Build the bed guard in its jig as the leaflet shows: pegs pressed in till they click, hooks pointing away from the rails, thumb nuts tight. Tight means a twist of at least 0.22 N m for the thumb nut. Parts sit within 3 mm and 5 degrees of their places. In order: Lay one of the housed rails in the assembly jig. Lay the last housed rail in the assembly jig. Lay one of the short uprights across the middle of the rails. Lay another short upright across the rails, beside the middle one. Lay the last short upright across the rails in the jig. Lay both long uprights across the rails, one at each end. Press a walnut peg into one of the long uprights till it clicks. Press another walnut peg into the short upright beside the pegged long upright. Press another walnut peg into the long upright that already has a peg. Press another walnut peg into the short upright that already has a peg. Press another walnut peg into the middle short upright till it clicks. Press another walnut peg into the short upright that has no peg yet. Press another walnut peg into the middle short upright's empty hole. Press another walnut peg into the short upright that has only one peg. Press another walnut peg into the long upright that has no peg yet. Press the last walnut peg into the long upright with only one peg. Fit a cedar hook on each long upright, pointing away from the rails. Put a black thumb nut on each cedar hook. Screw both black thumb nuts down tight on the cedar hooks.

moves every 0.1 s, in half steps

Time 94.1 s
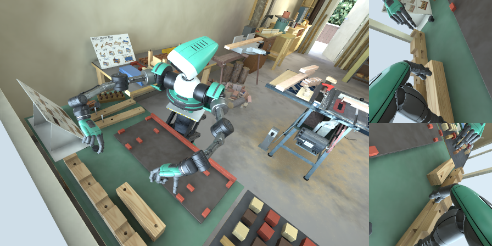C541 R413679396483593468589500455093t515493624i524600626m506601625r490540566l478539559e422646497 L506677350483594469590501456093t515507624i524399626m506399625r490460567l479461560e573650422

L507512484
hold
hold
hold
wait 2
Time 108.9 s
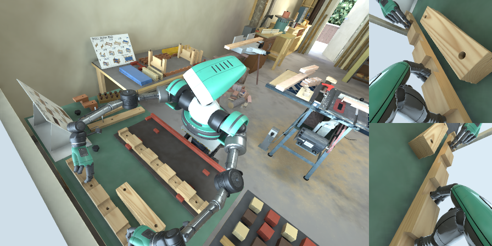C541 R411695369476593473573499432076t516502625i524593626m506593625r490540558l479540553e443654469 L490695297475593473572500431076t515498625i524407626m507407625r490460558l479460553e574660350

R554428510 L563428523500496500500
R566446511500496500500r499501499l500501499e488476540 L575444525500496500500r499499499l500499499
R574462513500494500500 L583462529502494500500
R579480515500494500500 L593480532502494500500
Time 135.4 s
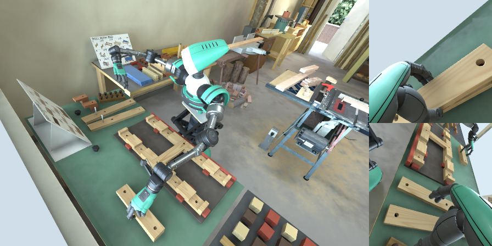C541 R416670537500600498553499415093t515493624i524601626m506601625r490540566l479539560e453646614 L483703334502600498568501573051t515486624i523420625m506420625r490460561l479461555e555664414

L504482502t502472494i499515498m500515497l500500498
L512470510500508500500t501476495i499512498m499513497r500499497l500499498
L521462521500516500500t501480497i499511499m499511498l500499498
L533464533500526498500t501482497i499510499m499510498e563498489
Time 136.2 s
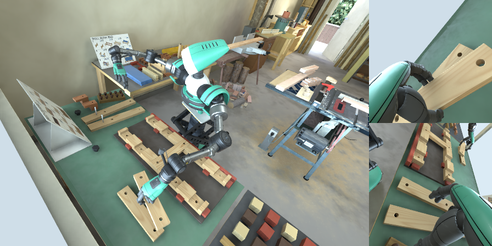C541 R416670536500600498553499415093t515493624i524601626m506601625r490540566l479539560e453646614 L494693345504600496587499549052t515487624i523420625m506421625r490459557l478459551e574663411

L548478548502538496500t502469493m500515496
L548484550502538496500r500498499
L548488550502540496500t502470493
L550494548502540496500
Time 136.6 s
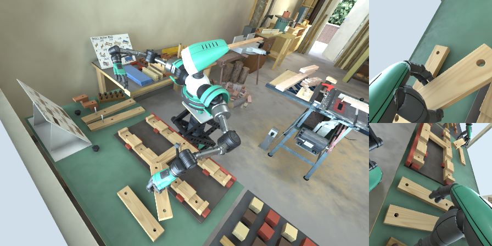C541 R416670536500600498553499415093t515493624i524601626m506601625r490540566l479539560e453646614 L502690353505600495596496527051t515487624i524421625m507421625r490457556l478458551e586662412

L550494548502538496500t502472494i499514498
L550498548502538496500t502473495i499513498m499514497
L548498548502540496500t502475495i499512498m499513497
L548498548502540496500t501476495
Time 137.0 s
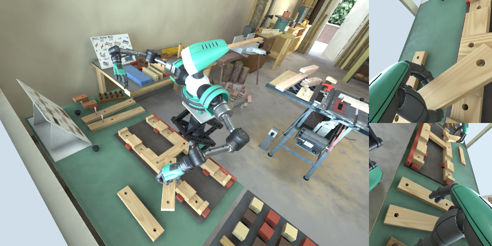C541 R416670536500600498553499415093t515493624i524601626m506601625r490540566l479539560e453646614 L512689363507600493600493500051t515487624i524420625m506421625r490457556l478458551e597658414

L548498548502538496500t501477496i499511499m500512497
L550500548500538496500
L550500548500538496500
L550498548502538496500t502476496
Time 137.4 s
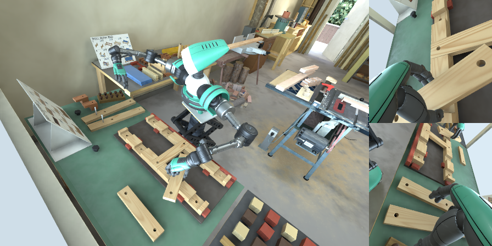C541 R416670536500600498553499415093t515493624i524601626m506601625r490540566l479539560e453646614 L523689374508599491595490470052t515487624i524420626m507421625r490457556l478458551e607650418

L550500550502538496500
L550500548502540496500
L548502548502538494500t502474495i499512498m499513497e527472519
L544504544502534496500
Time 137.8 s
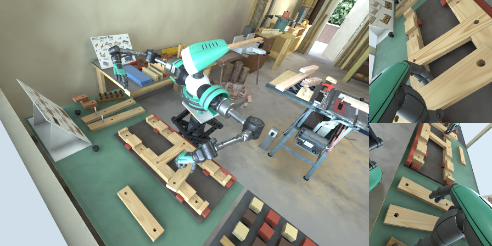C541 R416670537500600498553499415093t515493624i524601626m506601625r490540566l479539560e453646614 L533689384509599489583487445052t515487624i524420626m507421625r490457556l478458551e613642422

L538508538500530498500
L527512525500520498500t502473495i499513498
L515512515502512498500
L506508506
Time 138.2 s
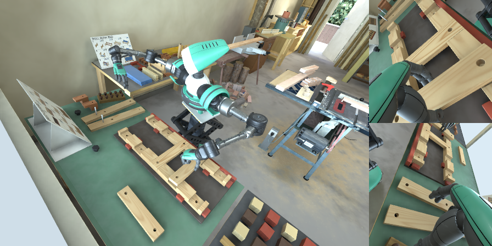C541 R416670537500600498553499415093t515493624i524601626m506601625r490540566l479539560e453646614 L538691390508599488574486434052t515487624i524421625m506421625r490457556l478458551e617638425

hold
hold
hold
L500506500498500500500
L498512500
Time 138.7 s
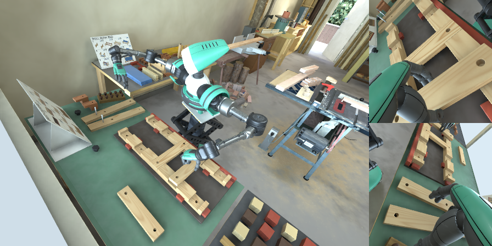C541 R416670537500600498553499415093t515493624i524601626m506601625r490540566l479539560e453646614 L539692390508599489573486433051t515487624i524421625m506421625r490457556l478458551e617638425

L498516500
L498514500
L498508502498500500500
L496502504
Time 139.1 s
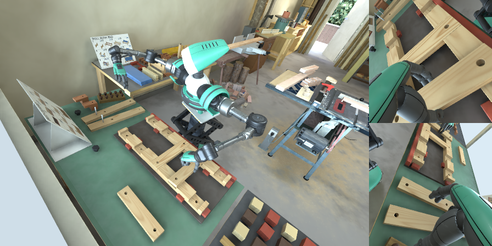C541 R416670536500600498553499415093t515493624i524601626m506601625r490540566l479539560e453646614 L538696390508599487573485433051t515487624i524421625m506421625r490457556l478458551e616638424

L498500504504500504500
L500502502510500510500
L504504498513500515500
L504506498513500515500
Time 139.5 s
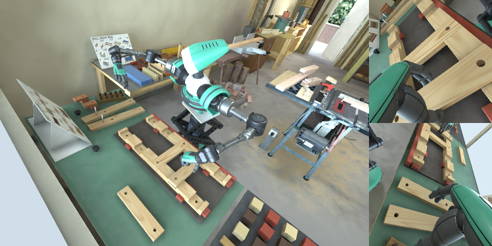C541 R416670536500600498553499415093t515493624i524601626m506601625r490540566l479539560e453646614 L538696390503600493573493432051t515487624i524421625m506421625r490457556l478458551e617638425

L504512498
L504516500504500504500t501474495i499512498
L504516502
L504510502
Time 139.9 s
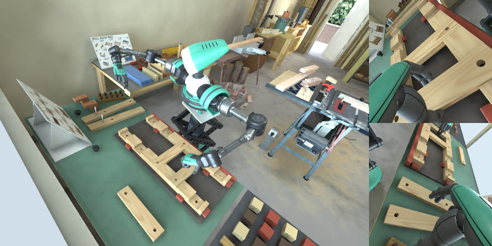C541 R416670537500600498553499415093t515493624i524601626m506601625r490540566l479539560e453646614 L538700390498600497573499432052t515487624i524421625m506421625r490457556l478458551e617639425

L504504502
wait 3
Lt501486499i500506500m500507499
Lt500501500i500501500m500501500
Li500499500m500499500
Lt500501500i500498500m500498500
Lt500501500i500498500m500498500
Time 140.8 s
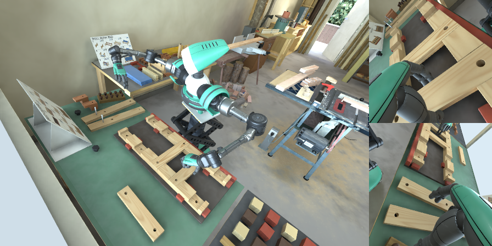C541 R416670537500600498553499415093t515493624i524601626m506601625r490540566l479539560e453646614 L539700391498600497573499432056t514490624i524419625m506419625r490457556l478458551e617638425

Lt500502500i500497500m500497500
Lt500506500i500493500m500493500r500502504l500501503
Li500494500m500494500r500501503
Lt501503500i500497500r500502507l501502506
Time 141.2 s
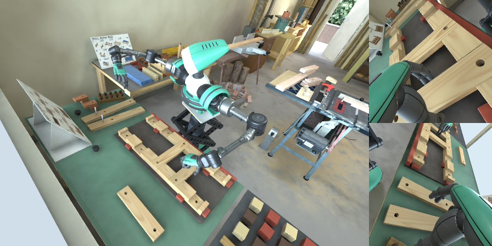C541 R416670537500600498553499415093t515493624i524601626m506601625r490540566l479539560e453646614 L539700391498600497573499432068t514495624i524412625m506412625r490458559l478459553e617638425

Lm500499500r500500504l500501503
Lr500500504l500500503
Lr500500502l500500502
Lr500500502
L500498502
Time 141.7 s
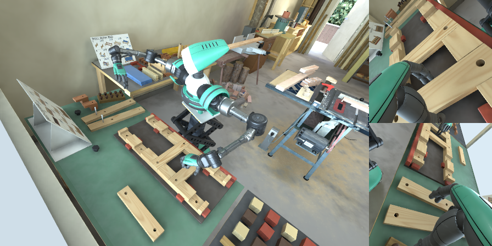C541 R416670537500600498553499415093t515493624i524601626m506601625r490540566l479539560e453646614 L539700391498600497573499432068t515495624i524412625m506412625r490459564l478460558e617638425

L500490500r500501501l501500501
L500478500r500501501
L496466496500496500500
L488458490500490500500r500501501l500501501
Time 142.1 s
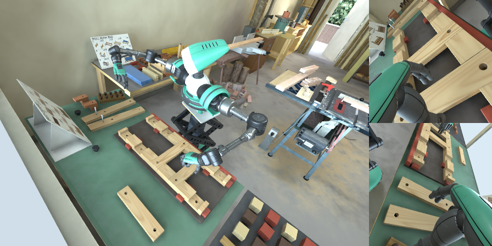C541 R416670537500600498553499415093t515493624i524601626m506601625r490540566l479539560e453646614 L538695390498600497574499433068t515495624i524412625m506412625r490459565l479460559e618638425

L475462477500482500500
L464476462500472500500r500500501
L454490454500464500500
L450498450500460500500
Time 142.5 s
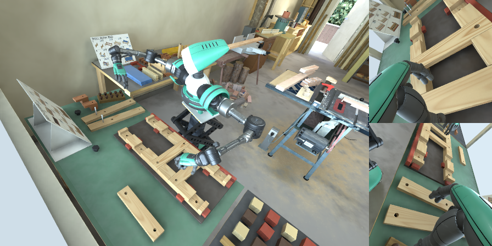C541 R416670537500600498553499415093t515493624i524601626m506601625r490540566l479539560e453646614 L531691382499600497587499450068t515495624i524412625m506412625r490460566l478461559e614642422

L448500450500458500500
L448500448500458500500
L448498448498460502500
L446498448498460502500
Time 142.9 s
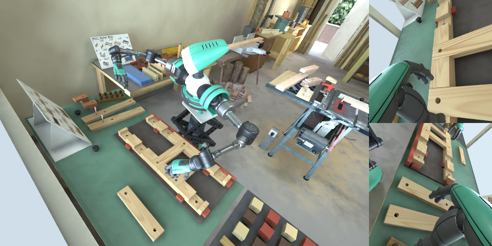C541 R416670537500600498553499415093t515493624i524601626m506601625r490540566l479539560e453646614 L520691372500600497597500477068t515495624i524412625m506412625r490460566l478461559e607650418

L446500448498458500500
L446502450498458500500
L446500448498458502500
L446500448498458502500
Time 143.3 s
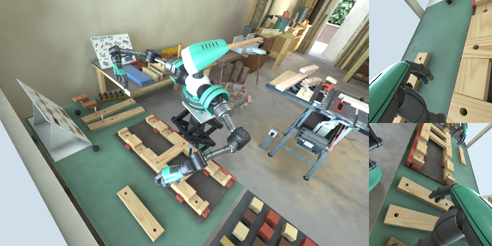C541 R416670537500600498553499415093t515493624i524601626m506601625r490540566l479539560e453646614 L509691361500600497600500507068t515495624i524412625m506412625r490460566l478461559e597658414

L448502448498460500500
L448504450498460500500
L446504448498458500500
L446504448498458500500
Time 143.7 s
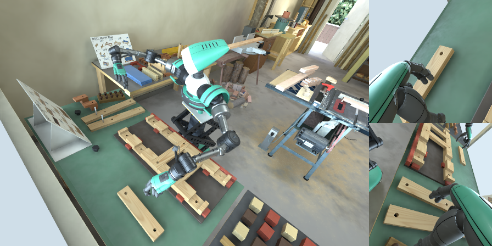C541 R416670537500600498553499415093t515493624i524601626m506601625r490540566l479539560e453646614 L499692350501600498594500535068t515495624i524412625m506412625r490460566l478461559e584663412

L448504448498458500500
L448504448498458500500
L448504450496460500500
L450504452496462500500
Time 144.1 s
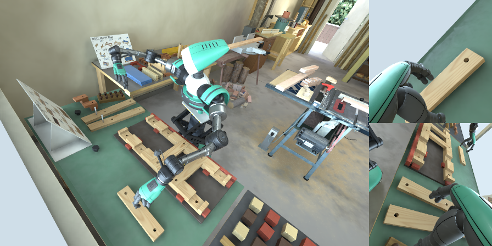C541 R416670536500600498553499415093t515493624i524601626m506601625r490540566l479539560e453646614 L488693340501600498580500560068t515495624i524412625m506412625r490460566l478461559e568663412

L460502458498468500500
L471502469498476500500
L483500481496486500500
L492500492496494500500
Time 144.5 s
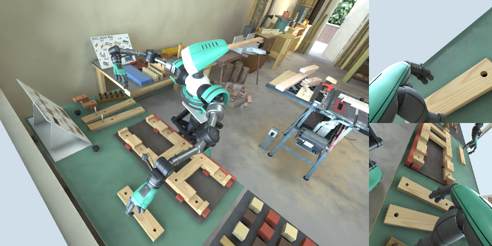C541 R415670537500600498553499415093t515493624i524601626m506601625r490540566l479539560e453646614 L483694335501600498570500571068t515495624i524412625m506412625r490460566l478461559e556660413

hold
hold
hold
L502512500
L502528498
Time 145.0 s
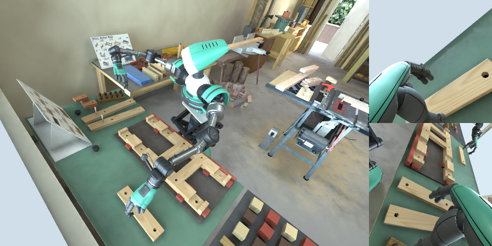C541 R416670537500600498553499415093t515493624i524601626m506601625r490540566l479539560e453646614 L483694334501600497570501572068t515495624i524412625m506412625r490460566l478461559e556660414

L502542498
L502548500502500500500
L502544500
L502536500t500497500i500503500m500503500
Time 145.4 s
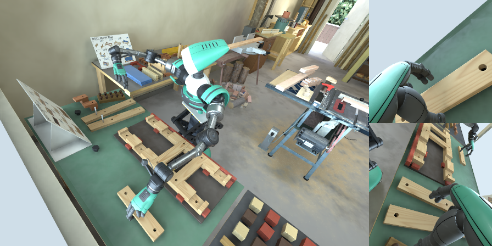C541 R416670536500600498553499415093t515493624i524601626m506601625r490540566l479539560e453646614 L483704334501600498570500572068t515495624i524412625m506412625r490460566l478461559e556664414

L500524500t500491500i500508500m500508500
L500518500t500498500i500501500m500501500
L500510500t500488500i500505500m500505499r500500499l501500499
Lt500499500i500502500m500503500l501500500
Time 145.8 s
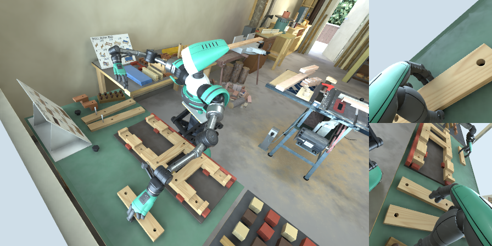C541 R416670537500600498553499415093t515493624i524601626m506601625r490540566l479539560e453646614 L483708334501600498570500572058t515489624i524417625m506416625r490460566l479461559e555665414

Lt500501500i500505500m500505500r499500500
Lt500493500m500503500
Lt501475496i499510499m500509498r500500498l500499498
Lt503460489i499517497m500516495r501500497l500500497
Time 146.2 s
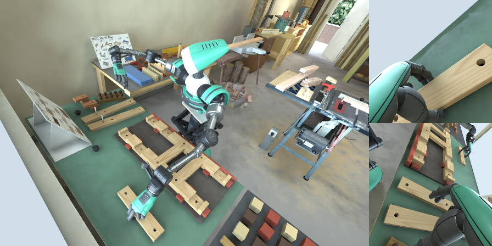C541 R416670537500600498553499415093t515493624i524601626m506601625r490540566l479539560e453646614 L483708334501600498570500572053t515487625i524419626m506419625r490460566l479461559e555665414

L500498500t504458487i498520496m500518494
L500490502t504459487i498522496m499521494r500500497l501500498
L502478508500502500500t503462488r500500497l501499498
L501464524500510498500t503465491i499520497m499518496l501499498e530492493
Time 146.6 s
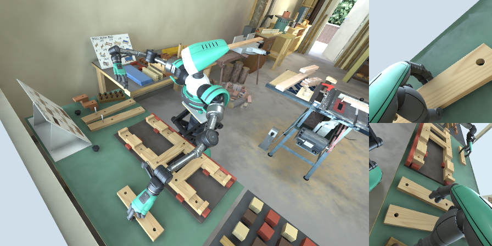C541 R415670536500600498553499415093t515493624i524601626m506601625r490540566l479539560e453646614 L483706334501600498570501571051t515485625i523419625m506419625r490460562l479460556e556665414

L502456544500520498500t502471493i499516498m500515497r500500497l500500498
L503452568500530498500t502475495i499514498m500513497l500500498
L504452586500536496500t501480497i499511499m500510498r500499497l500500498
L506456594500540496500t501483497i499509499m500509498l500499498
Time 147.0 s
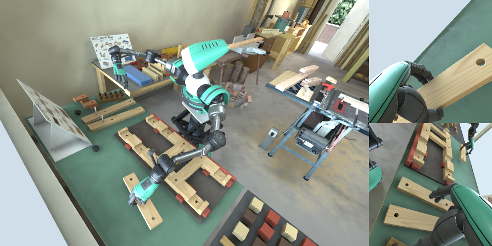C541 R416670536500600498553499415093t515493624i524601626m506601625r490540566l479539560e453646614 L484697347503600497582500557052t515486625i524419625m506419625r490460559l479460553e567665412

L504458596502542496500t501484497m500508498
L504466596502542496500t502481497i499510499m499509498r499499499
L504472596502542494500t502473495i499514498m499513497l500499499
L506482598502542494500t503467492i499517497m499516496r499499499
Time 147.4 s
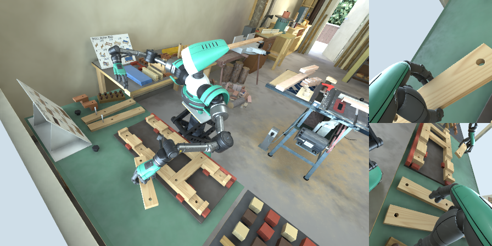C541 R416670537500600498553499415093t515493624i524601626m506601625r490540566l479539560e453646614 L484691366505600495595497532052t515486624i524419625m506419625r490459557l478459552e576664412

L504486598502542496500t503466491r500499499
L504494596502542496500m500516496
L504498596502542496500t502468492r500499499e518494501
L504498596502542494500
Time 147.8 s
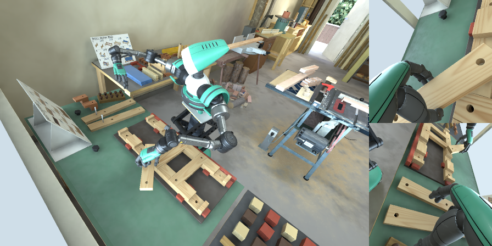C541 R416670536500600498553499415093t515493624i524601626m506601625r490540566l479539560e453646614 L485689385506600494600494503051t515485624i524419625m506420625r490458556l478458551e581664412

L504498596502542494500t502471494i498515498m500514497
L504500596502542496500t502474494i499513498m499513497
L504500596502542496500t502476495m499512497
L506500596502542496500t502478496i499512499m500511498
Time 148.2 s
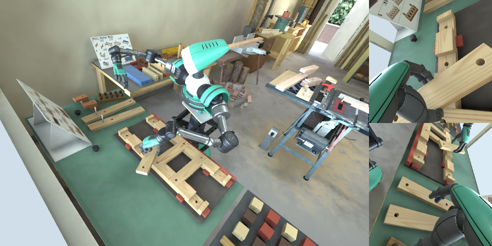C541 R416670536500600498553499415093t515493624i524601626m506601625r490540566l479539560e453646614 L486689405508599492596490474051t515486624i524419625m506420625r490457556l478458551e583664412

L506500598502542494500i499511499
L504498596502540496500t501478496
L504498596502540496500t501477496i499512499
L504504588502538496500t501475495i499513498m499512497
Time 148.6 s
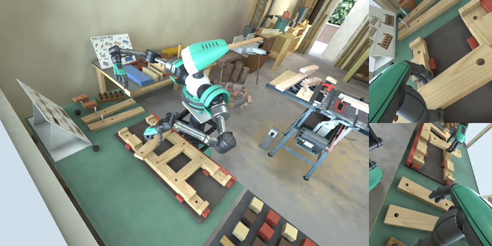C541 R416670537500600498553499415093t515493624i524601626m506601625r490540566l479539560e453646614 L486689422508599490586488451052t516486624i524419625m507419625r490457556l478458551e579666412

L505508578500534496500t502473494i499514498m499514497
L504512556500524496500t502471494i499515498
L501512534502514498500
L501508514
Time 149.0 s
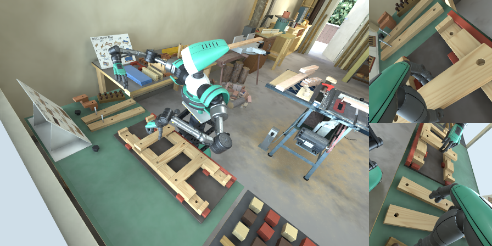C541 R416670537500600498553499415093t515493624i524601626m506601625r490540566l479539560e453646614 L487692436509599488573486433051t515486624i524420625m506420625r490457556l478458551e575669413

hold
Lt502473494i498514498m500513497
hold
hold
L498504498e500494498
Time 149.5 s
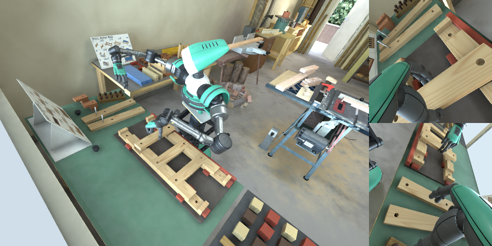C541 R416670537500600498553499415093t515493624i524601626m506601625r490540566l479539560e453646614 L487692437509599489573486433051t515486624i523419625m506420625r490457556l478458551e576669413

L498512498498500498500
L500516498
L500514498
L500510500
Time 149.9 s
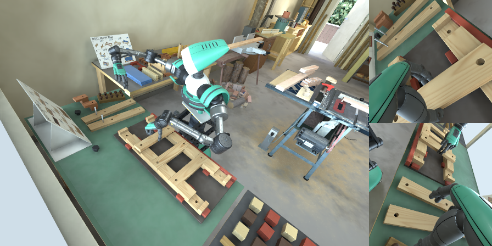C541 R416670537500600498553499415093t515493624i524601626m506601625r490540566l479539560e453646614 L487695436510599488572485433051t515486624i523419625m506420625r490457556l478458551e576669413

L500504502
L498502504
L496500506502498502500
L498502502508498508500t502474495
